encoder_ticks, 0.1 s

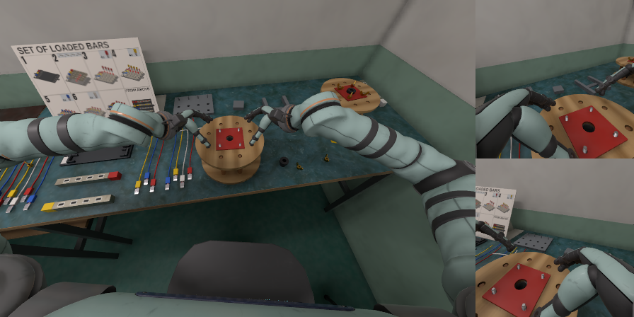R joints 59 49 -45 122 70 -72 105, 474 -13 154, -8 64 -77, 99 13 0, 81, tips 13 -10 103, 20 89 104, 5 85 105. L joints 64 75 -58 135 60 -60 127, 459 111 154, 8 -64 -76, -99 -12 0, 81, tips 12 10 103, 20 -89 104, 5 -90 105. Torso joints 236. Base. Head 3 49. Camera 139 5 499, 55 3 -83, 5 -100 -1
2724,2605,1534,3436,2850,1231,3246,81,13,-10,103,20,89,104,5,85,105,2779,2901,1391,3587,2726,1363,3495,81,12,10,103,20,-89,104,5,-90,105,236,0,0,2048,2082,2601

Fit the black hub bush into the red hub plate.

2724,2605,1534,3436,2850,1231,3246,81,13,-11,104,19,88,105,5,89,105,2779,2901,1391,3587,2726,1363,3495,81,13,10,103,20,-89,105,5,-90,105,236,0,0,2048,2081,2601
